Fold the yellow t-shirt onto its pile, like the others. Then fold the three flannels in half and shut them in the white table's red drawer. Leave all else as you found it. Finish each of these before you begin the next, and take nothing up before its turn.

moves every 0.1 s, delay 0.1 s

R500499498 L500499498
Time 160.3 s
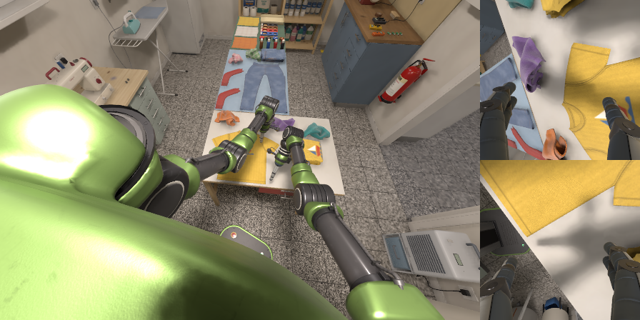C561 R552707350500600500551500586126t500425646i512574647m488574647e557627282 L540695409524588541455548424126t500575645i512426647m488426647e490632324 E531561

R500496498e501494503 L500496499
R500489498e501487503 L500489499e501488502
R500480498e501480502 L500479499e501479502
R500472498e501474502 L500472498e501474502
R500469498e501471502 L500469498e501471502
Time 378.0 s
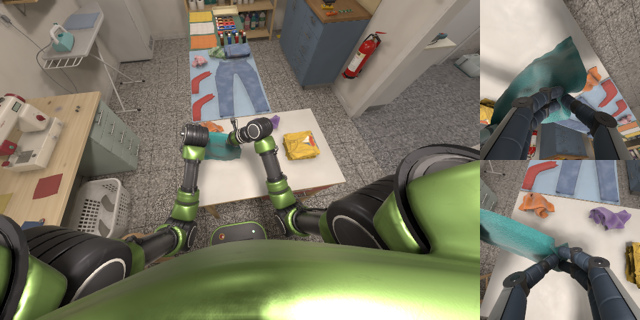C564 R494663360489584553592489537000t500490645i512506647m488503646e547656266 L454664360512592537421487560000t500510645i512497646m488495646e447656254 E491563

R500471498e500471500 L500471499e500471501
R500471498e500471500 L500471499e500471501
R500471499e500471501 L500471499e500471501
R500474499e500471499 L500474498e500472499
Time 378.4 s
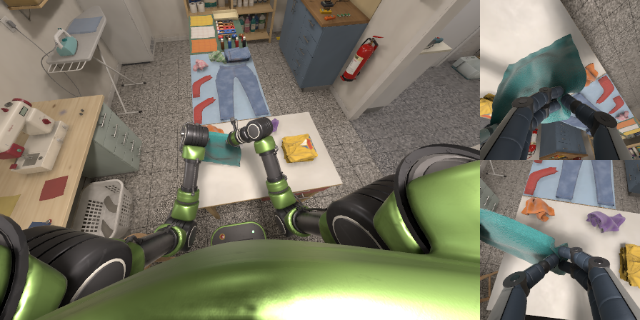C564 R494663359489584553592489537000t500490645i512506647m488503646e547656266 L454664360512592537421487560000t500510645i512497646m488495646e447656254 E491563

R500480499e501474498 L500480498e499474497
hold
hold
hold
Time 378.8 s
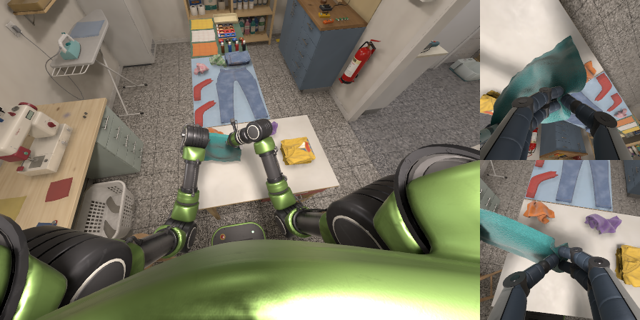C563 R494665359489584553592489537000t500490645i512506647m488503646e547656266 L454666360512592537421487560000t500510645i512497646m488495646e447655253 E491563

L500498500
hold
hold
hold
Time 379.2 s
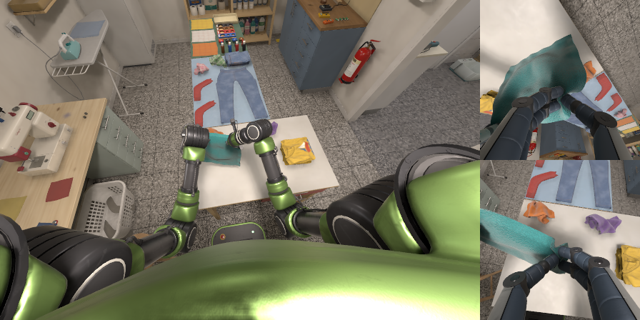C564 R494665359489584553592489537000t500490645i512506647m488503646e547655266 L454666360512592537421487560000t500510645i512497646m488495646e447655253 E491563

hold
hold
hold
hold
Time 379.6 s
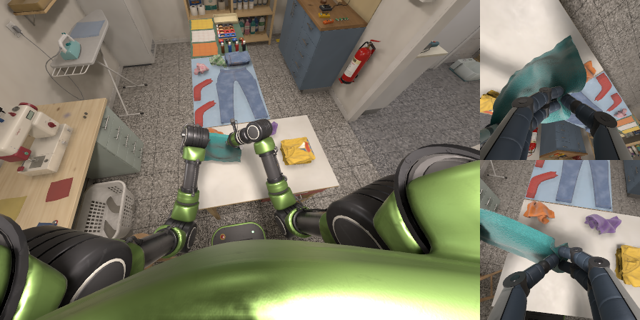C564 R494665359489584553592489537000t500490645i512506647m488503646e547655266 L454666360512592537421487560000t500510645i512497646m488495646e447655253 E491563

hold
hold
hold
hold
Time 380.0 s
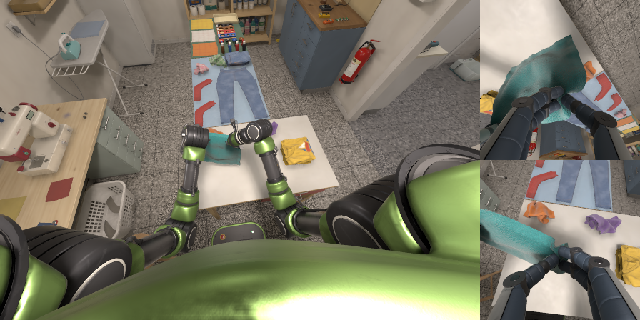C564 R494665359489584553592489537000t500490645i512506647m488503646e547655266 L454666360512592537421487560000t500510645i512497646m488495646e447655253 E491563

hold
hold
hold
hold
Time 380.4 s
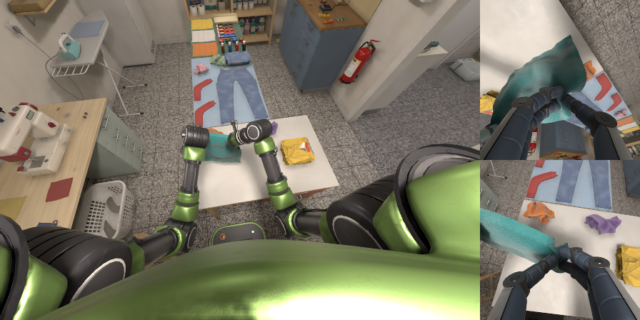C564 R494665359489584553592489537000t500490645i512506647m488503646e547655266 L454666360512592537421487560000t500510645i512497646m488495646e447655253 E491563

hold
hold
hold
hold
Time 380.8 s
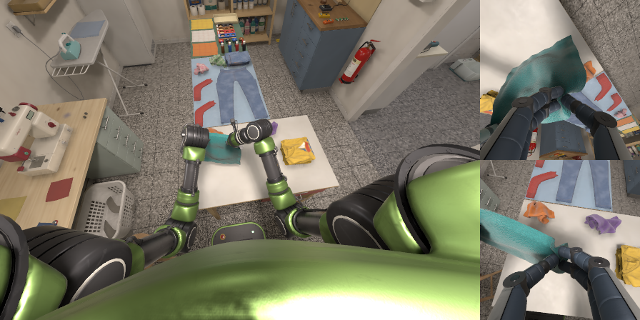C564 R494665359489584553592489537000t500490645i512506647m488503646e547655266 L454666360512592537421487560000t500510645i512497646m488495646e447655253 E491563

hold
hold
hold
hold
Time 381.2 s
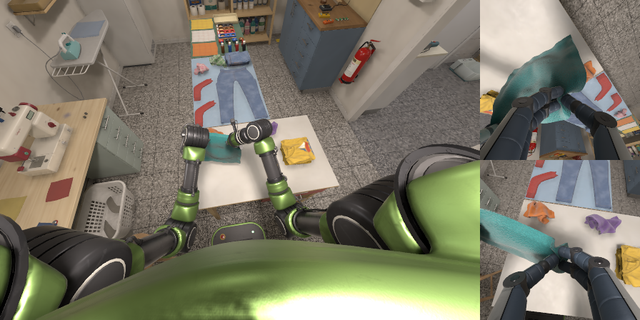C564 R494665359489584553592489537000t500490645i512506647m488503646e547655266 L454666360512592537421487560000t500510645i512497646m488495646e447655253 E491563

hold
hold
B499495501
B497488501
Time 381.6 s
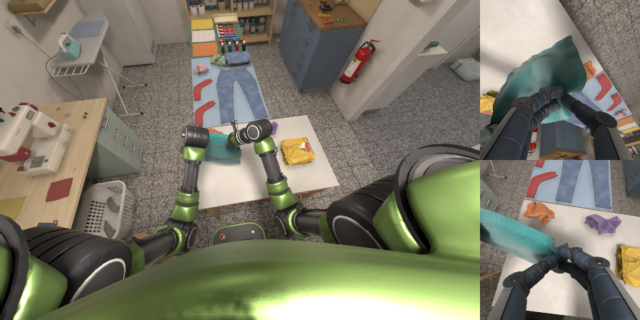C564 R494665359489584553592489537000t500490645i512506647m488503646e547655266 L455666360512592537421487560000t500510645i512497646m488495646e447655253 E491563

B496481502
L505498498500500500500 B494475503
B493468504
B491462505
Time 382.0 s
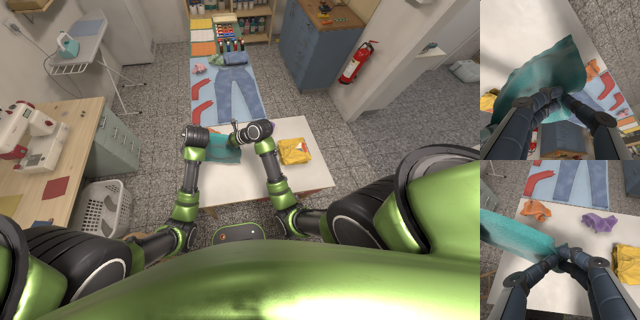C564 R495665359489584553592489537000t500490645i512506647m488503646e547655265 L455666360513592537421487560000t500510645i512497646m488495646e446655253 E491563

B491457506
B489453506
B488448507
B487444508
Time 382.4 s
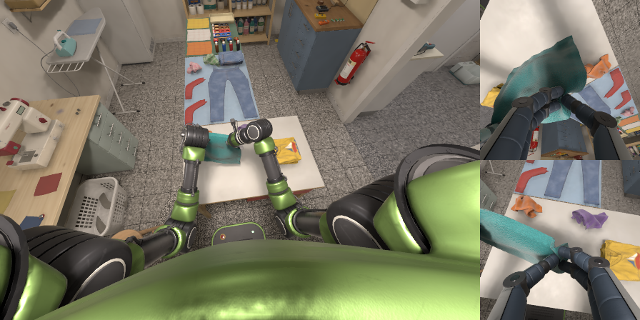C564 R494665359489584553592489537000t500490645i512506647m488503646e545655266 L455665360513592536421487560000t500510645i512497646m488495646e444655253 E491563

B487440508
R503499499 B486437508
B486435508
B485434509
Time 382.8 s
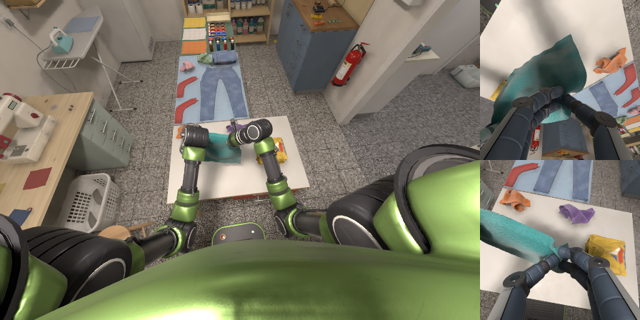C564 R494665360489584553592489537000t500490645i512506647m488503646e544655266 L455665360513592536421487560000t500510645i512497646m488495646e443655253 E491563

B485432509
B485432509
B485432509
B485433509
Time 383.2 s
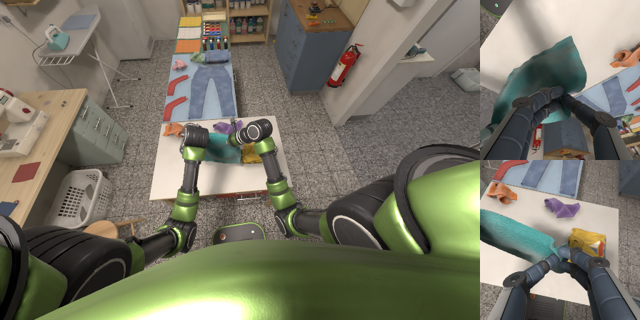C564 R494665360489584553592489537000t500490645i512506647m488503646e543655266 L454665360513592536421487560000t500510645i512497646m488495646e443655254 E491563

B485434508
B486437508
B487440508
B487443507
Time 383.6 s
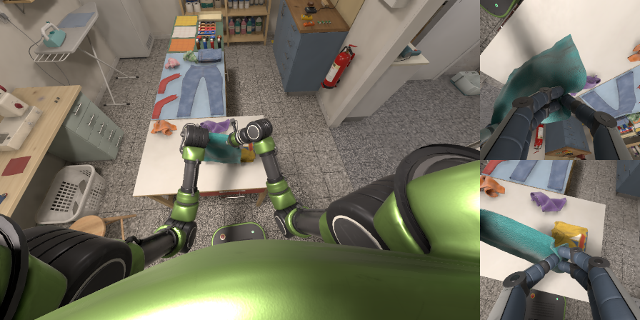C563 R494665360489584553592489537000t500490645i512506647m488503645e543655266 L454665360513592536421487560000t500510645i512497646m488495646e443655254 E491563

B488447507
B489452507
B490457506
B491462504
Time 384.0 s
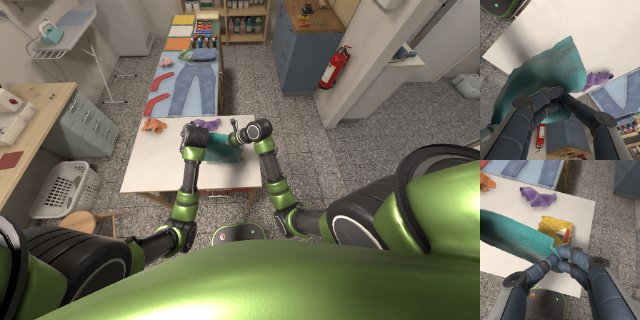C564 R493665360489584553592489537000t500490645i512506647m488503645e543655266 L454665360513592536421487560000t500510645i512497646m488495646e443655253 E491563

B493468504
B494474504
B496480503
B497486501
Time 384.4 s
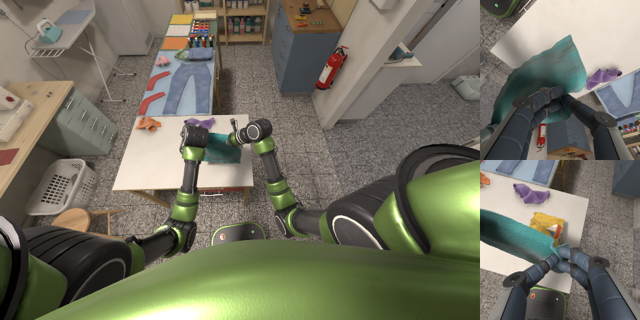C564 R493665360489584553592489537000t500490645i512506647m488503645e545655266 L454665360513592536421487560000t500510645i512497646m488495646e444655253 E491563

B498493501
hold
hold
hold
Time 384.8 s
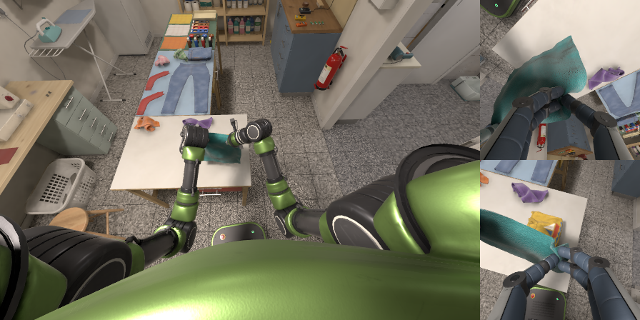C564 R493665360489584553592489537000t500490645i512506647m488503645e546655266 L454665360513592536421487560000t500510645i512497646m488495646e446655253 E491563

hold
hold
hold
hold
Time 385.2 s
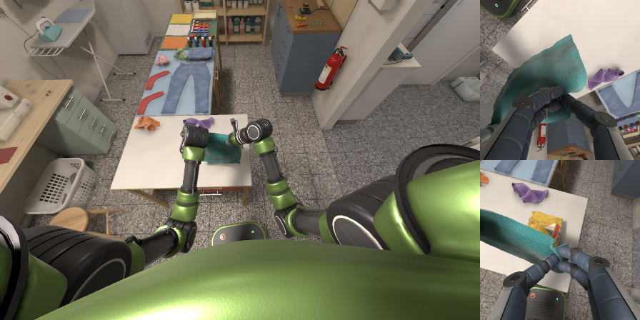C564 R494665360489584553592489537000t500490645i512506647m488503645e547655266 L455665360513592536421487560000t500510645i512497646m488495646e447655253 E491563

hold
hold
hold
hold
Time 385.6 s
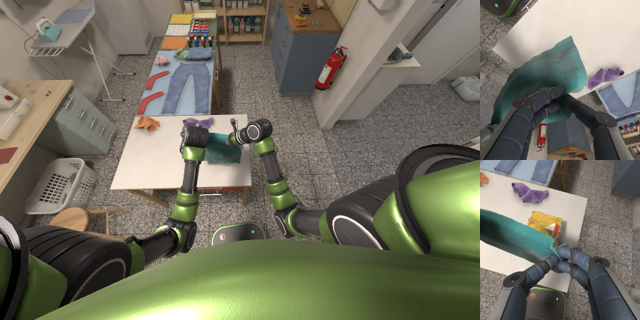C564 R494665360489584553592489537000t500490645i512506647m488503645e547655266 L455665360513592536421487560000t500510645i512497646m488495646e447655253 E491563

hold
hold
hold
hold
hold
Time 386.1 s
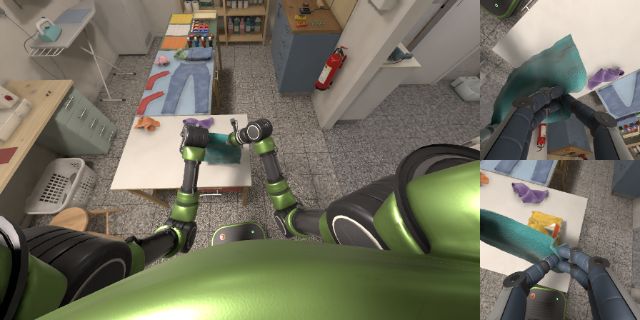C564 R494665360489584553592489537000t500490645i512506647m488503645e547655266 L455665360513592536421487560000t500510645i512497646m488495646e447655253 E491563

hold
hold
hold
R500500499 L500500499
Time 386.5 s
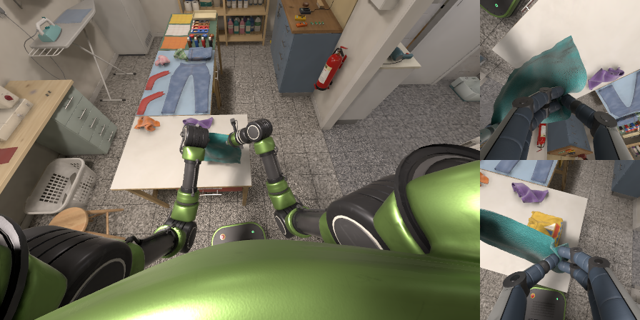C564 R494665360489584553592489537000t500490645i512506647m488503645e547655266 L455665360513592536421487560000t500510645i512497646m488495646e447655253 E491563

R501502501 L501502501
R501505503499499500500 L501505502499499500500
R501508505498499500500 L501508504498499500500
R501510506 L501510505
R502512507498499500500 L502512506498499500500
